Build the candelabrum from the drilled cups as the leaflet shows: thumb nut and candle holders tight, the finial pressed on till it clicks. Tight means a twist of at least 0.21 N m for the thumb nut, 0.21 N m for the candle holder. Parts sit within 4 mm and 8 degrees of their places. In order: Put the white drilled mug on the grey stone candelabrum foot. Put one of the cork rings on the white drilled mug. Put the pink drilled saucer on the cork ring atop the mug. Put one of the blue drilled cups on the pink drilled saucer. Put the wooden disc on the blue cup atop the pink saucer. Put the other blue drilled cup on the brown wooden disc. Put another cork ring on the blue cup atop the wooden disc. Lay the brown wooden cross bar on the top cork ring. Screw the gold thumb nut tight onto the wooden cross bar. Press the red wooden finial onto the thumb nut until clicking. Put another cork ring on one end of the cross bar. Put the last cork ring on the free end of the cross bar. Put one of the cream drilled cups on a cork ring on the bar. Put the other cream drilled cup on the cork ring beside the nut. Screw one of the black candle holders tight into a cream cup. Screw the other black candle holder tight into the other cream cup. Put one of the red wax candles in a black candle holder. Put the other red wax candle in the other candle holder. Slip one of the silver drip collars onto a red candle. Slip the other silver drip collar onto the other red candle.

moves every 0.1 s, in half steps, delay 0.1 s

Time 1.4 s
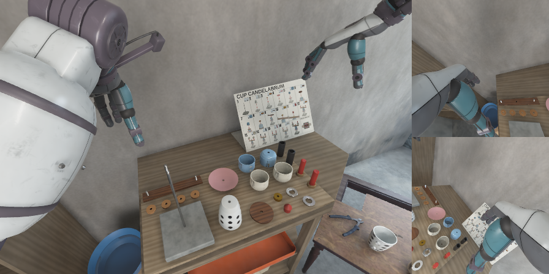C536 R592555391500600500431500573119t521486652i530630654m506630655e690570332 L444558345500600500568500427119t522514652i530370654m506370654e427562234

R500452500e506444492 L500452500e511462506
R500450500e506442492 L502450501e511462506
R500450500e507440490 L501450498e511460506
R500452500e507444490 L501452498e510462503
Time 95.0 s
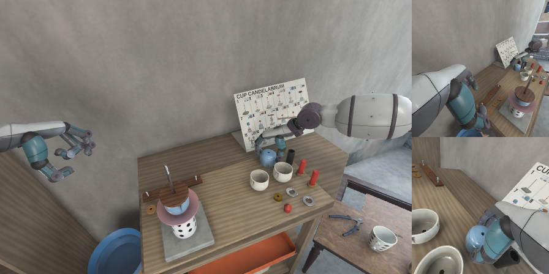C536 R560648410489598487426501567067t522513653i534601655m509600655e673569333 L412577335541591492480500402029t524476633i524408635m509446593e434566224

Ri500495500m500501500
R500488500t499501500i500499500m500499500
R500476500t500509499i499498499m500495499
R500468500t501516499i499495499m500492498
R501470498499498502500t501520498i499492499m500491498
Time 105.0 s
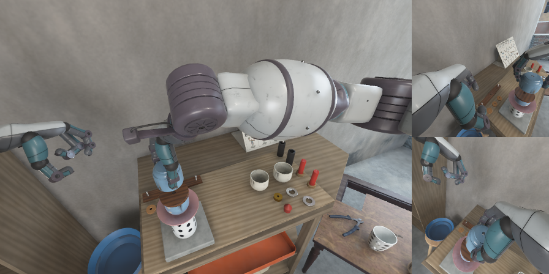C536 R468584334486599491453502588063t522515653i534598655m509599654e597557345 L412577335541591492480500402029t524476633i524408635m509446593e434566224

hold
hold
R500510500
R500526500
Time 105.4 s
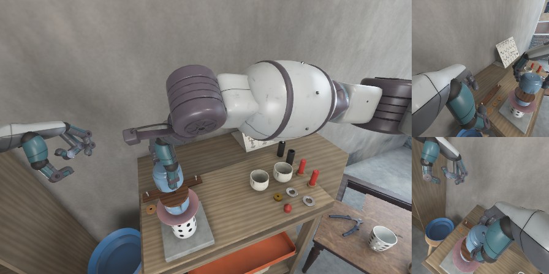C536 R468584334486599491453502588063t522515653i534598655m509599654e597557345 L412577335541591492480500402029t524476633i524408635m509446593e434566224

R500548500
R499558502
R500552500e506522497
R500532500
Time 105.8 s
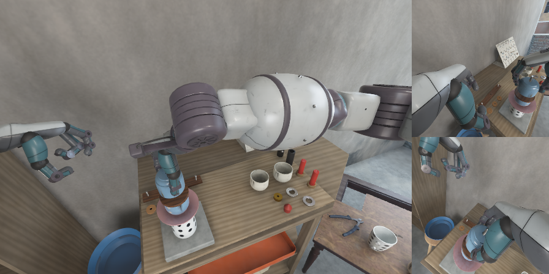C536 R468593334486599491453502588063t522515653i534598655m509599654e598562344 L412577335541591492480500402029t524476633i524408635m509446593e434566224

R500512500
hold
hold
hold
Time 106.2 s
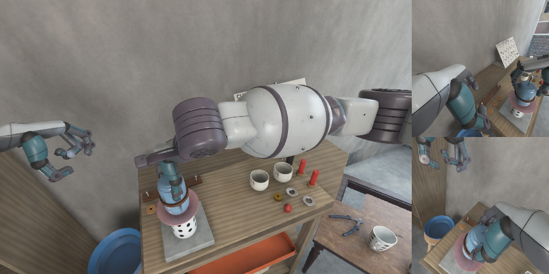C536 R468597334486599491453501588063t522515653i534598655m509599654e598563344 L412577335541591492480500402029t524476633i524408635m509446593e434566224

hold
hold
R500502500500502500500t501511499i499495499m500495499
Rt499500500i500499500m500499500
Rt500499500i500501500m500501500
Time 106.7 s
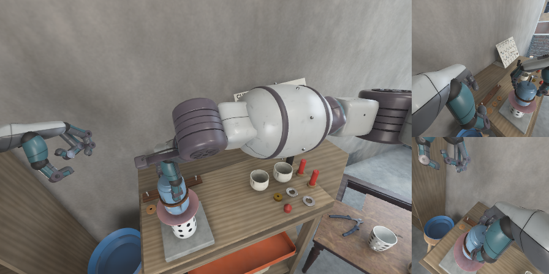C536 R468597334486599491454501589064t522515653i533598654m509599654e598563344 L413577335541591492480500402029t524476633i524408635m509446593e434566224

hold
Rt501500500i500501500m500501500
R500498500t500499500i500501500m500501500
R502490501t500496500i500506500m500505500
R504476502t500492500i500510500m500509500
R507456504t500491500i500512500m500511500
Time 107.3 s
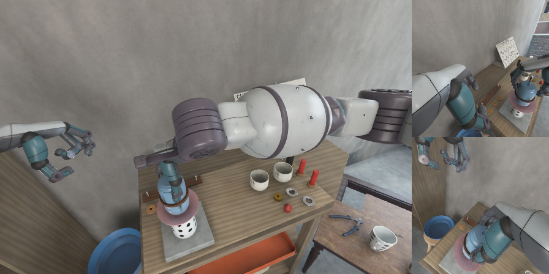C536 R468596334486599491454501589069t522512653i534601655m509602654e598563344 L412577335541591492480500402029t524476633i524408635m509446593e434566224

R509444505t500494500i500508500m500507500
R506448506e501470507
R504464502
R502482501
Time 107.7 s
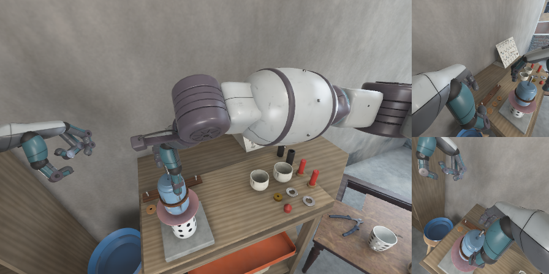C536 R470587335486599491454501589088t521503653i534612655m509612655e599559345 L412577335541591492480500402029t524476633i524408635m509446593e434566224

hold
hold
hold
hold
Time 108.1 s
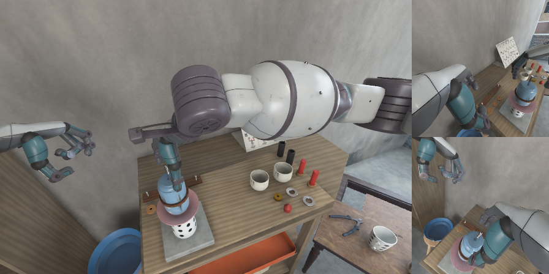C536 R470585335486599491454501589089t521503653i534612655m509612655e599557346 L412577335541591492480500402029t524476633i524408635m509446593e434566224

Rt500499500i498503500m499494499
Rt500493500i495508500m498473489
Rt500487499i493510500m498448463
Rt500486498i492514498m500451446
Rt500490498i492509498m501472456
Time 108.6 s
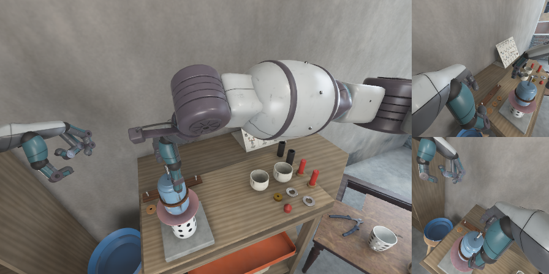C536 R470584335486599491454501589084t521496653i529620655m507582642e599557346 L412577335541591492480500402029t524476633i524408635m509446593e434566224

hold
Rm501498492
Rt500499500m500500494
hold
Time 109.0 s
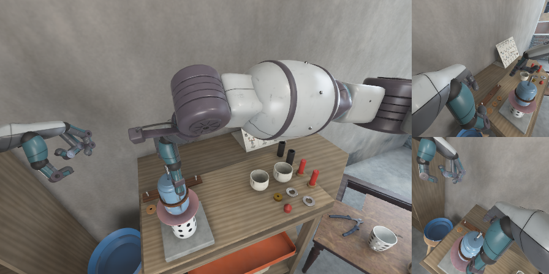C536 R470584335486599491454501589084t521487651i521629653m509554597e599557346 L412577335541591492480500402029t524476633i524408635m509446593e434566224

hold
hold
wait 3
R508500511t500509502i500490502 L508512506
R517498523500502500500t500513502i500487502 L518530514501504503500
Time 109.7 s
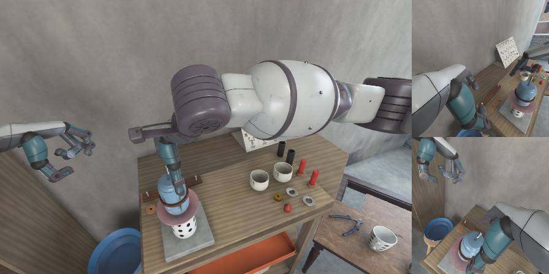C536 R470584335486599491454501589085t521486652i521629653m508555593e599557346 L412577335541591492480500402029t524476633i524408635m509446593e434566224

R536498544500506500500t500515501i500485501 L533556527500508504500
R551498561500508500500t500512500i500488500e555496511 L545574535502512505500
R560500575500510500500t500510500i500489500e569492512 L553586542502512505500
R562500579499512502500t500510500i500490496e570494510 L554590543503512506500
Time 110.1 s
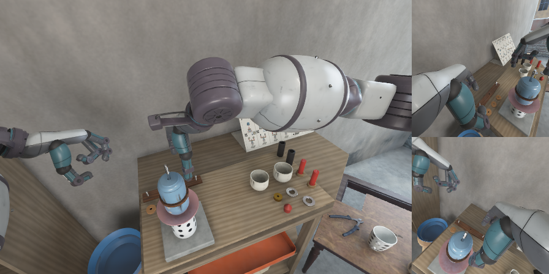C536 R479584346486599492458501591057t521505653i521609654m508555593e609557348 L421592342538592490473500404029t524476633i524408635m509446593e438573227

R562496579501512503500t500509496i501489490e570494505 L553588542503514506500
R563498577500510500500t501511489i502490485e566496503 L554592540503514506500
R560496575500510500500t502510485i501496492e562494503 L553590542503514506500
R556500569500510500500t502507487i501497493e554494501 L553592542503512506500
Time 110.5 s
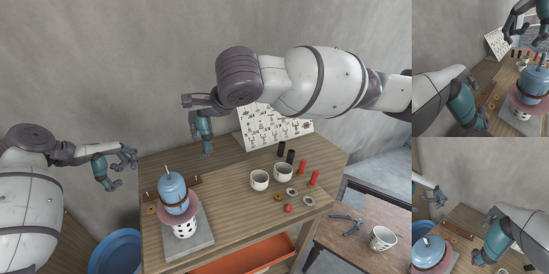C536 R491583360484598493464501593038t522517647i523596642m508555593e620556348 L430608349533594489465501406029t524476633i524408635m509446593e443578232

R543502552500508500500t501504494i501498498 L554594543502512505500
R527498535t500502495i501498495 L554588543503512506500
R512500516t500500498i500500498 L554588540502514508500
R504500505 L552592539502514508500
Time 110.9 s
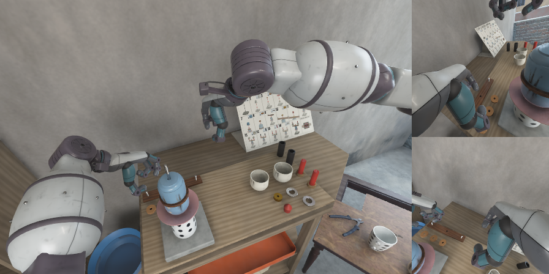C536 R499583370484598493469501595031t524523635i524594637m508555593e629555348 L442629358528595487455501411029t524476633i524408635m509446593e454584241

R498498499502502501500 L553588542503514506500
L550584538503512506500
R500502500 L539566530502508505500
L525542520502506505500
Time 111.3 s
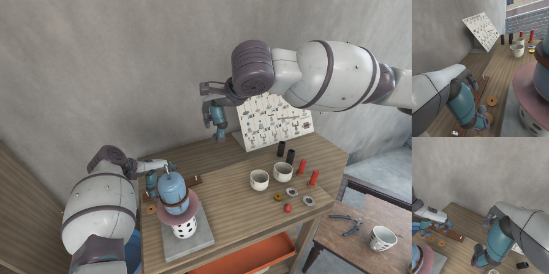C536 R499583370483598494469501595032t524522636i524594637m508555593e629555348 L451644365523596486448500415029t524476633i524408635m509446593e461585248

L510518510
L504506502
hold
hold
